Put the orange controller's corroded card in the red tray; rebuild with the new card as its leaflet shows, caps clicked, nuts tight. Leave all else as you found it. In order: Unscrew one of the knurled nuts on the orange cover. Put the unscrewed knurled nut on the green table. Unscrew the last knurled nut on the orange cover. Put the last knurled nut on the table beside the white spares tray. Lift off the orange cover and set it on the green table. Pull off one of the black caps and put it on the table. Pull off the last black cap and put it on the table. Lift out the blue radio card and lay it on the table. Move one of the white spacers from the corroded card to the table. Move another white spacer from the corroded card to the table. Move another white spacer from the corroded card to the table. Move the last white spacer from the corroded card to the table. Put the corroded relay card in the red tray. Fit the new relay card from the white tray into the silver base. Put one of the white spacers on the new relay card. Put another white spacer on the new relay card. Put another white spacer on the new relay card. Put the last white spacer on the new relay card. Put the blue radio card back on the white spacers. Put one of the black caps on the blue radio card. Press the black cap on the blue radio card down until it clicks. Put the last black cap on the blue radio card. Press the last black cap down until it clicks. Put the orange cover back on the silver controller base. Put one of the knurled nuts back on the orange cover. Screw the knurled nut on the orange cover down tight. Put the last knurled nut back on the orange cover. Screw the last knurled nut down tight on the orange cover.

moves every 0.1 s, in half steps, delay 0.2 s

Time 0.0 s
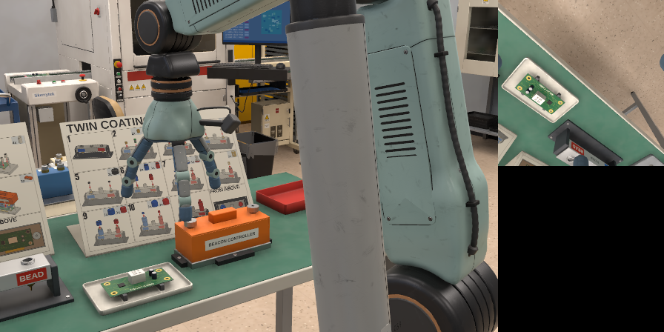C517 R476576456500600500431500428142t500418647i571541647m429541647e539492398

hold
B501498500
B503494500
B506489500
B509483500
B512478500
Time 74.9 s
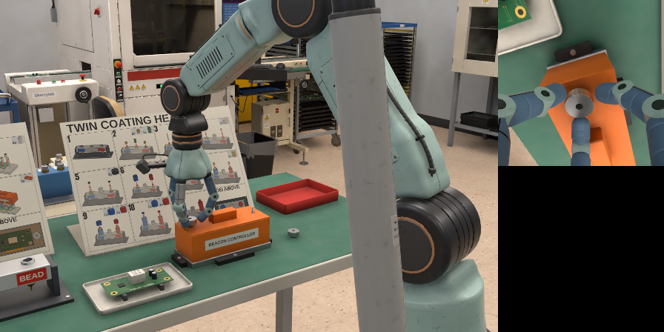C517 R474612521500600500528500596031t500476646i520511647m480511646e530505470

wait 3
R498502500
hold
R500500500
hold
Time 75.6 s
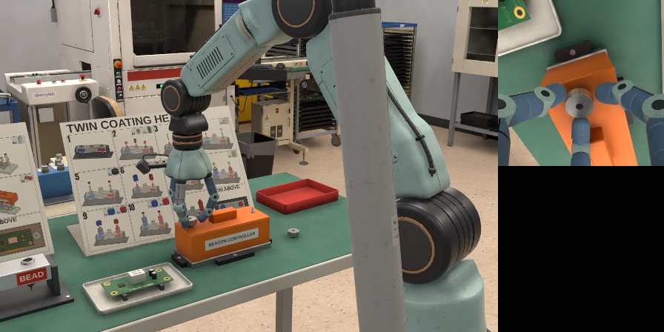C517 R474612522500600500528500596031t500476646i520511647m480511646e530506471

hold
R500502498t500504500i495498500m504498500
R500502498500496500500
R500500498500494500500t500504500i495498500
R500500500500484500500t500501500i498499499
R500500500500446500500t500505498i493495496m507496497
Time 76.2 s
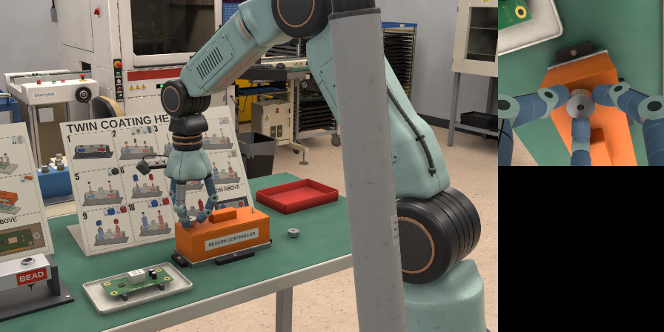C517 R474613521500600500525500597024t500480646i517510647m482510646e530505470

R500500500500404500500t500510495i487492492m513493493
R500500500500386500500t500512494i485490491m516492491
R500500500500382500500t500511495
R500498500500382500500m515494492
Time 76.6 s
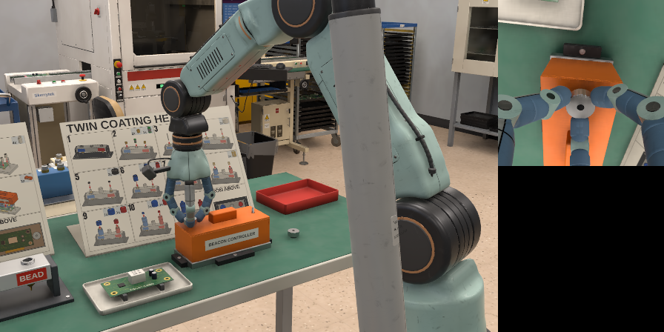C517 R474613521500600500465500594020t500482645i515509645m483508646e530505470

R500498500500380500500
R500498500500382500500
R500498500500380500500
R500498500500380500500
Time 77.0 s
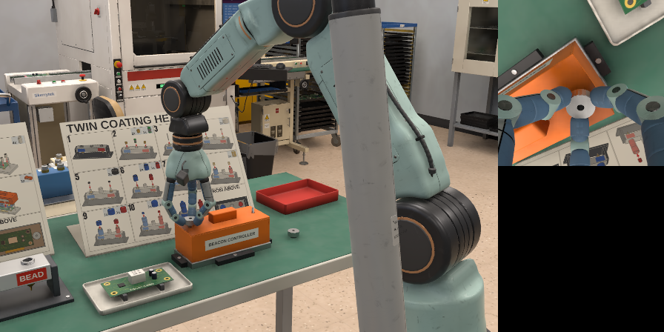C517 R474613521499600500405499531020t500482645i515509645m484508645e530505470

R500498500500380500500
R500498500500380500500
R500498500500380500500
R500498500500380500500
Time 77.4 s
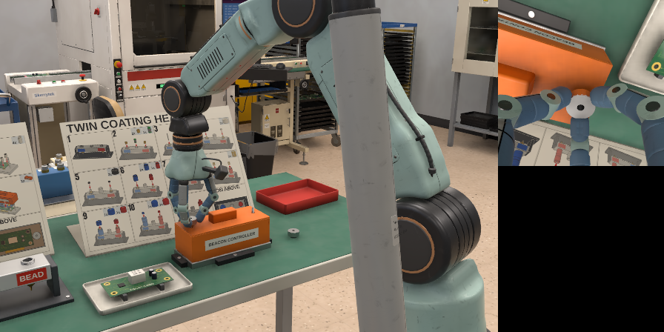C517 R474613521499600500416499445020t500482645i515509645m484508645e530505471

R498498500500382500500
R500500500500380500500
R500500500500380500500i485493493m515494493
R500496500500382500500
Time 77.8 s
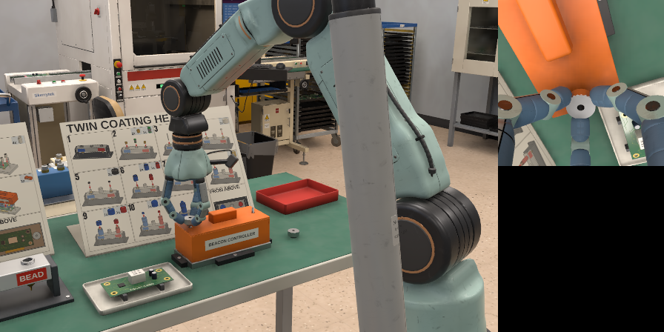C517 R474613521500600500492500400020t500482645i516508645m484508645e530506471

R500492500500390500500
R500492500500430500500
hold
hold
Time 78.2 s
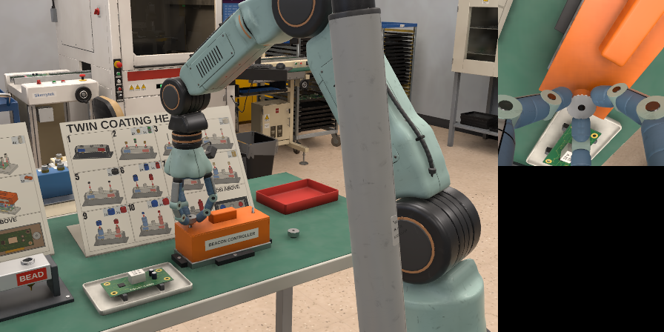C517 R474611521500600500561500421020t500483645i516509646m484509645e530505470

hold
R500490500
R494482498500504500500
R458486488500524500500
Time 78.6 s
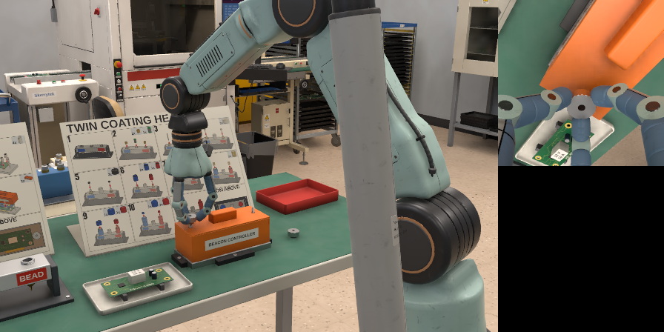C517 R474611521500600500562500421020t500483645i516509646m484509645e530505470

R418500476500548500500
R396522470500560500500
R394542470500562500500
R396554470500562500500
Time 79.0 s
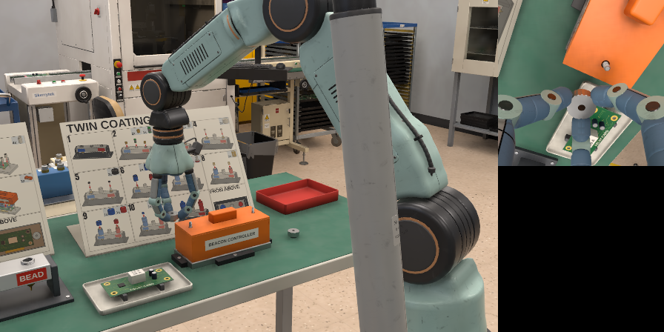C517 R459611517500600500536500407020t500483645i516509646m484509645e522510471

R402562472500560502500t500509496i484492492
R416572476502550502500
R432574480502540502500
R462554488500524502500
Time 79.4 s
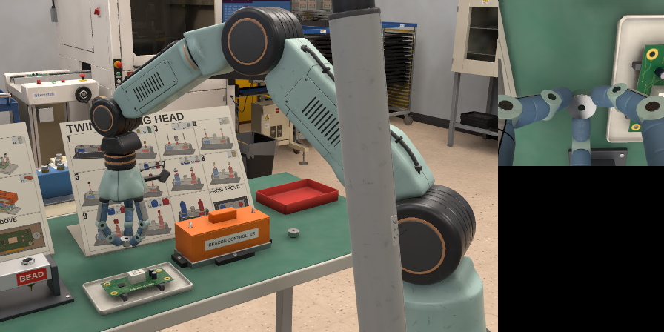C517 R438624511501600500494500400020t500483645i516509646m484509646e507523473

R488532498
R500512502
R502504500
hold
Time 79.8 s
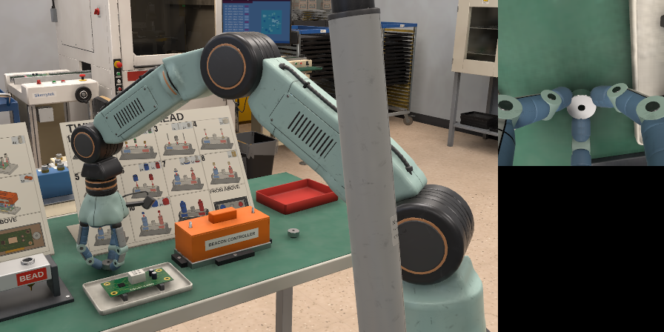C517 R433632509500600500483500401020t500483645i516509646m484509646e502529474

hold
Rt500507497i488495494m512495494
Rt500502499i496498498m504498498
Rt500499500i501500500m499501500
Rt500497500i503501500m497502500
Rt500495500i504502500m496502500
Rt500488500i510506500m491505500
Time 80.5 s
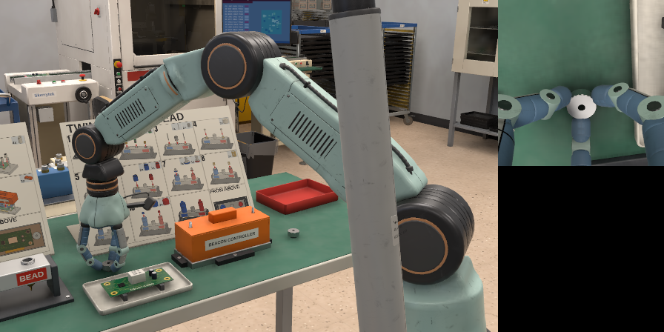C517 R433632509500600500483500401024t500481646i518510646m482510646e502529474

Rt500491501i508505500
Rt500494501m495503501
R500496500m498501501
R500476500
